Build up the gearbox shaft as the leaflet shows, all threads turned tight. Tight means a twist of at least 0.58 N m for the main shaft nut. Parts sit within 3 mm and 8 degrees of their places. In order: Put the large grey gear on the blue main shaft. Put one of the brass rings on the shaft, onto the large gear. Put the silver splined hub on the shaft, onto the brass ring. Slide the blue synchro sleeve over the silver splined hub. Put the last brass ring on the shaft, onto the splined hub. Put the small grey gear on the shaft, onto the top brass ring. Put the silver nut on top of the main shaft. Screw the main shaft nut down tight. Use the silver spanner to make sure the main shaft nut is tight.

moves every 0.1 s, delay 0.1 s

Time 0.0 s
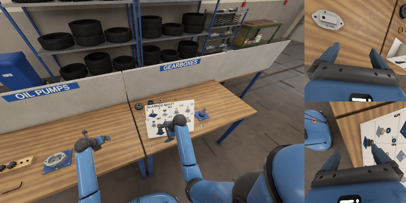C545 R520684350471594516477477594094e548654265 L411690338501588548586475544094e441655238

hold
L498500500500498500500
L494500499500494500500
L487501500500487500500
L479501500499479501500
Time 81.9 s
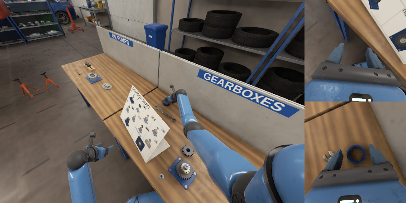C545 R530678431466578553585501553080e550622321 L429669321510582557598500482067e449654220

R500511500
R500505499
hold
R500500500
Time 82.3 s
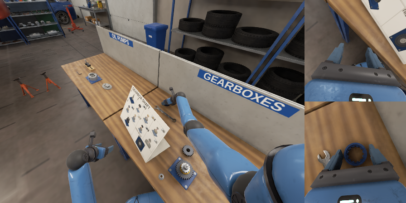C545 R530684431467578553584499554080e550621322 L429669321510582557598500482067e449654220

hold
hold
R500500500500500500460
R500500500500500500460
R500499500500500500460
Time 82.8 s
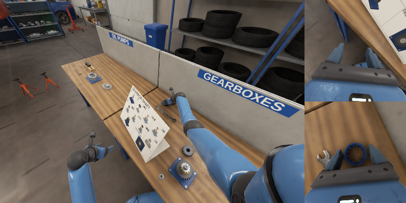C545 R530684431467578553585499553080e550621322 L429669321510582557598500482067e449654220

hold
R500500499500500500460
R500500499500500500490
R500500500500500500490
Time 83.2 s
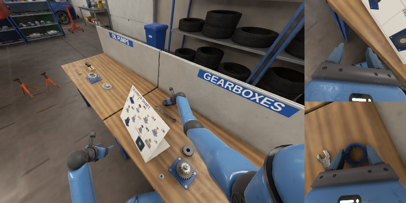C545 R530684431467578553585499553065e550621322 L429669321510582557598500482067e449654220

R500500500500500500490
hold
hold
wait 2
R500494500
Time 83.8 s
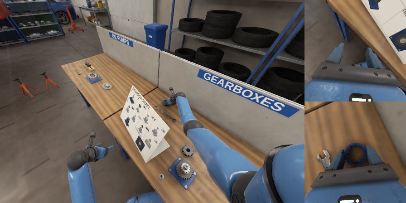C545 R530684431467578553584499553065e550621322 L429669321510582557598500482067e449654220

R500486500
R500476500
R500470499 L500499499
R500473499
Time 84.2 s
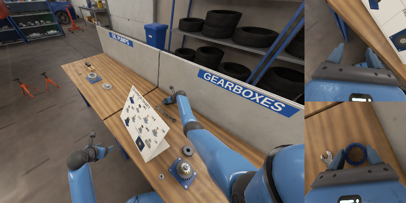C545 R530678431467578553585499553065e550622320 L429669321510582556598500482067e448654219

R500481500
R500491500
hold
R500499500
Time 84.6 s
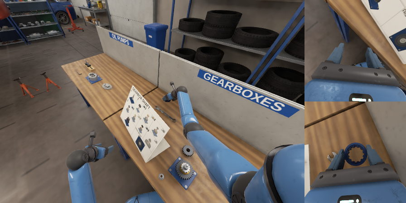C545 R530670431467578553584499553065e550623320 L429668321510582557598500482067e449654220

hold
hold
hold
B496498499
B486494496
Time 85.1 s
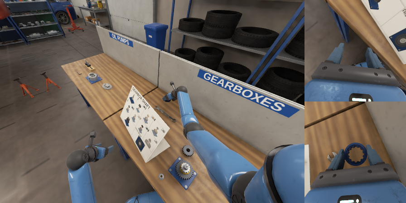C545 R530670431467578553584499553065e550623320 L429668321510582557598500482067e449654220

B473488492
B461483489
B454480488
B454480488
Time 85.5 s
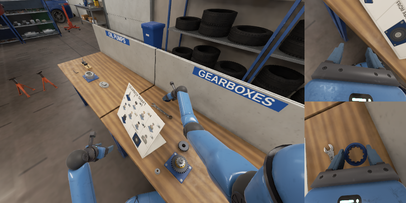C546 R531671430467578553584499554065e551623318 L430669320510582556598500482067e450654218

B460482489
B471487491
B485494495
hold
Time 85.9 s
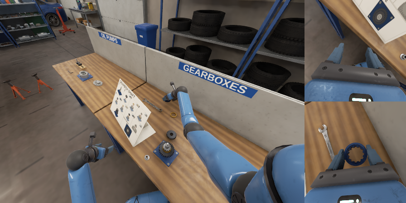C545 R530669432467577554585499553065e549623322 L428668321510582557598501482067e447655221

hold
hold
hold
hold
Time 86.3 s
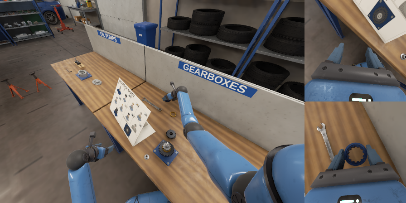C545 R531670431467578553584499554065e550623319 L429669320510582556598500482067e449654219

hold
hold
hold
hold
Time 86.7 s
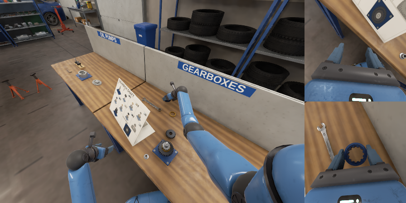C545 R530670431467578553585499553065e550623320 L429668321510582557598500482067e448654220

hold
R501497499 L500498499
R501493499e500495500 L500494499e500495500
R500488499e500489500 L500489499e500488499
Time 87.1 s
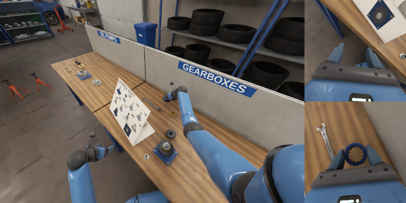C545 R530670431467578553584499554065e550623320 L429669321510582556598500482067e449654220

R499483500e500483500 L500484500e500483499
R500478499e500481500 L500479500e500481500
R500473499e500480500 L500474499e499480502
R500475499e500480500 L500475499e499480502
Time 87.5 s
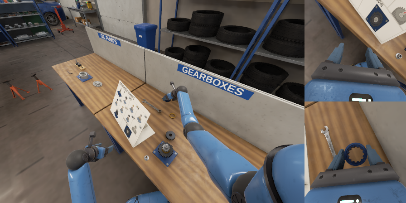C545 R530670431467578553584499553065e550623320 L429668321510582557598500482067e448654220

R500477500e500480500 L500477500e500480501
R500478500e500480500 L500479500e500480500
R500480500e500480500 L500481500e500480499
R500480499e500480500 L500481499e500480499
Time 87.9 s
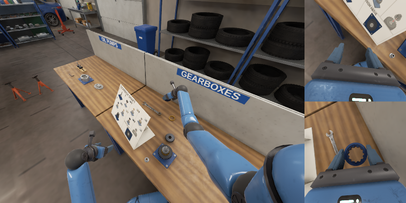C545 R530668431467578553585499553065e550623320 L429666321510582557598500482067e448655221

R500479499e500480500 L500480499e500480500
R500479499e500480500 L500480499e500480499
R500479499e500480500 L500480500e500480500
R500479500e500480500 L500480500e500480500
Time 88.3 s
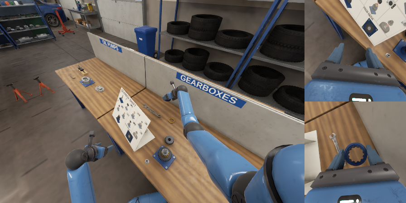C545 R530668431467578553585499553065e550623320 L429667321510582557598500482067e448655220

R500479500e500480500 L500480500e500480500
R500480499e500480500 L500480499e500480499
R500479499e500480500 L500480499e500480499
R500479499e500480500 L500480499e500480500
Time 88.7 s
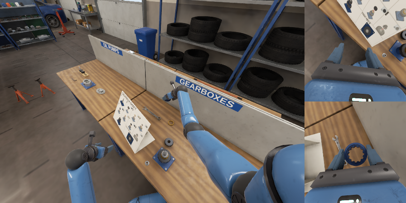C545 R530669431467578553584499553065e550623320 L429667321510582556598500482067e448655220

R500478500e500480500 L500479500e500480500
R500479500e500480500 L500479500e500480500
R500481499e500480500 L500482500e500480499
R500486499e500481500 L500487499e501480496
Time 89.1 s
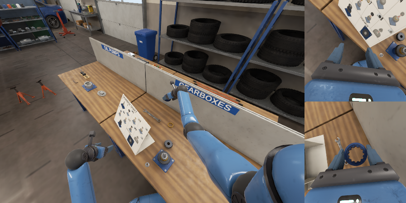C545 R530668431467578553585499553065e550623320 L429667321510582557598500482067e448655221

R500492499e500488500 L500493499e501487497
hold
hold
hold
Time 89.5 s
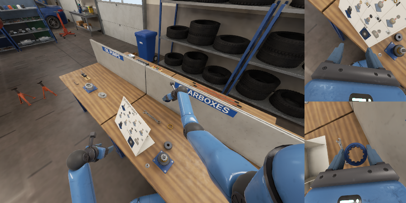C545 R530671431467578553584499554065e550623320 L429669321510582556598500482067e449654220

hold
R500498500
R500496499
R500492498
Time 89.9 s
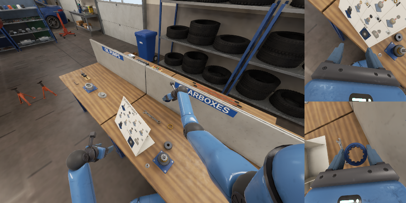C545 R530670431467578553584499553065e550623319 L429669321510582556598500482067e449654219

R498490494
R495493484500498500500
R491499472500497500500
R489505461500497500500
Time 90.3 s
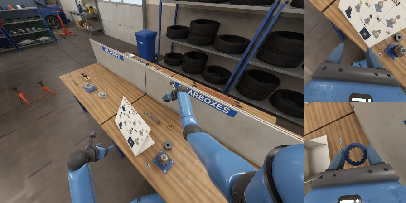C545 R529668428466578553584499554065e550627317 L429669321510582556598500482067e449654219

R489509453500497500500
R491511450500496500500
R492512449500495500500
R492513449500495501500
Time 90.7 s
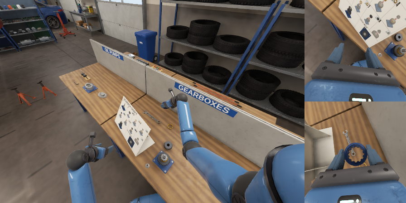C545 R525670411464578552582499558065e549641300 L429669321510582556598500482067e449654219

R492513449500496501500
R493513449500496500500
R494513449500495500500
R495512449500495500500
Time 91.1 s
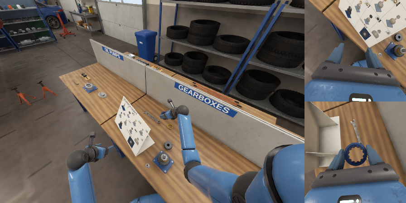C545 R522677386461578549577499563065e549651279 L429669321510582556598500482067e449654219

R496513448500495500500
R496513448499495501500
R496513449499494501500
R496513449500494500500
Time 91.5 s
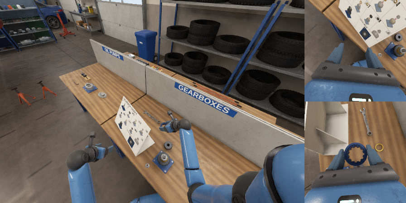C545 R520683363457578546572499569065e550655259 L429669321510582557598500482067e449654220

R497513449500494500500
R497512449500494500500
R497513451500494500500
R498514452500493500500
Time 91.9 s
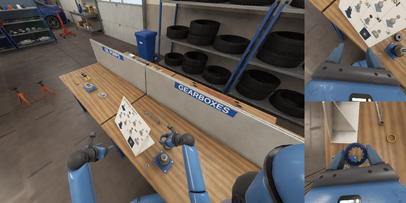C545 R518689341453578542566499575065e551655237 L429669321510582557598500482067e449654220

R499513459500494500500
R499511472500496501500
R500513484
R500517494499499500500
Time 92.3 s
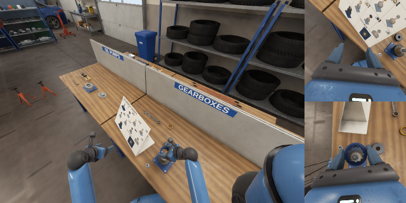C545 R518694324449577538559499581065e551651221 L429669321510582557598500482067e449654220

R500521499
R500522501
R500521500
R500517499
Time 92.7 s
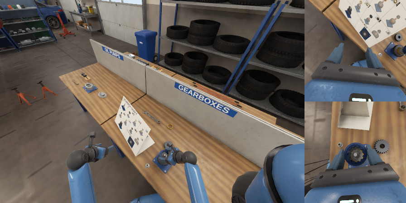C545 R518704322449578537558500581065e551650220 L429669321510582557598500482067e449654219

R501511499
hold
hold
hold
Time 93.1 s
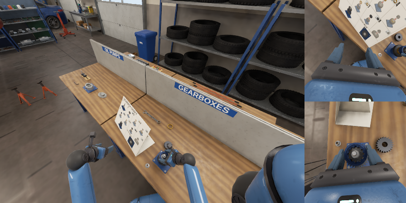C545 R518709322449578537558500581065e551651221 L429669321510582557598500482067e449654220

hold
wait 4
R500500500501500499500
R500501500
R500503499
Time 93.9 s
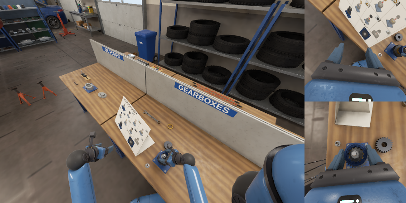C545 R518709322450578538559499581065e551651221 L429669321510582557598500482067e449654220

R500504499
R500504499
R500505500
R500505500
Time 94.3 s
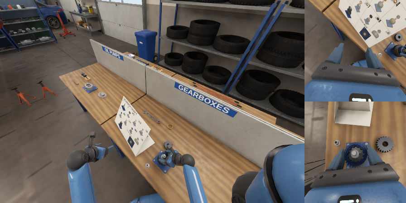C545 R518711322450578538559499581065e552651221 L429669321510582557598500482067e449654220

R500504500
R500504500
hold
R500499500
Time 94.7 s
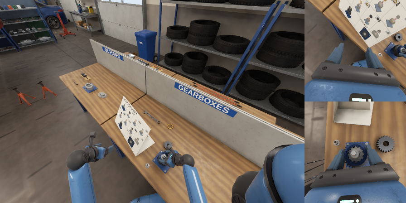C545 R518713322449578538559499581065e552651222 L429669321510582557598500482067e449654220

hold
hold
hold
hold
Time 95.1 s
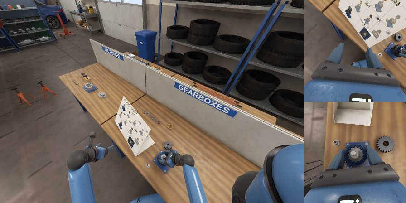C545 R518712322450578537558499581065e552651221 L429669321510582556598500482067e449654219

hold
R501498499
R501496499
hold
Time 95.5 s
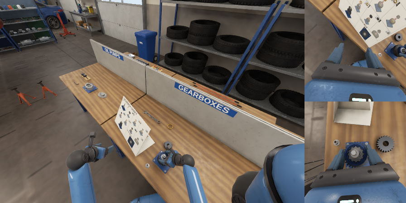C545 R518712322450578538558499581065e552651221 L429669321510582557598500482067e449654220

hold
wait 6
R500499500500500501500
R500500500
R500501500
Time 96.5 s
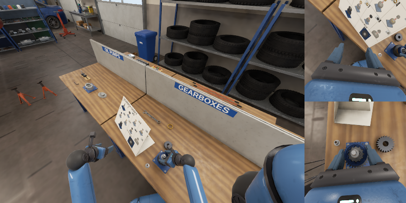C545 R518712322449577538558499581065e551651221 L429669321510582557598500482067e449654220

R500501500500499500500
R499500500499498500500
R499500500
R500500499500500500500
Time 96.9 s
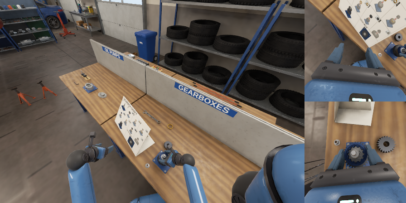C545 R518712322448578536557500582065e551651222 L429669321510582557598500482067e449654220

R500500499500501500500
R501500499500503500500
hold
R501500500
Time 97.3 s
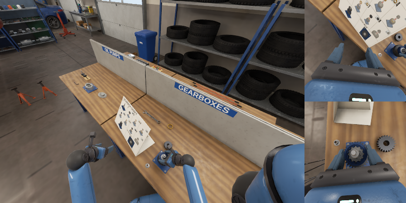C545 R518713321449578537559500581065e551651221 L429669321510582557598500482067e449654220

hold
R499500501500499500500
R499500500500498500500
R499499499500498500500
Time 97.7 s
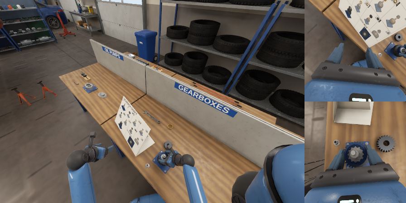C545 R518713322449578537558500581065e551651222 L429669321510582557598500482067e449654220

R500500499
R501501500
R501501500501501500500
R500500500
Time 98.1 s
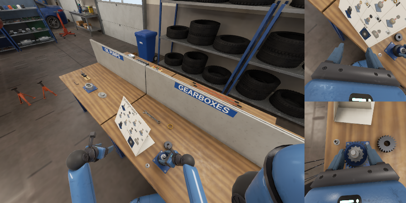C545 R518713322449578536558500582065e551651222 L429669321510582557598500482067e449654220

hold
hold
R500500500500500500515
hold
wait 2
